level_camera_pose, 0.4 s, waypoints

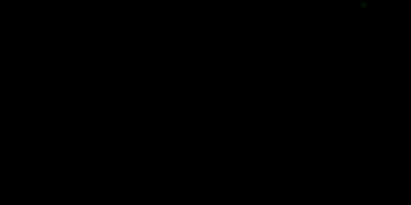R -153 288 618, -88 42 23, -25 0 -97, 80. Camera 1526, 0 30 95, 100 -1 0
R462572405412542523475500403080

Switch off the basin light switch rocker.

done
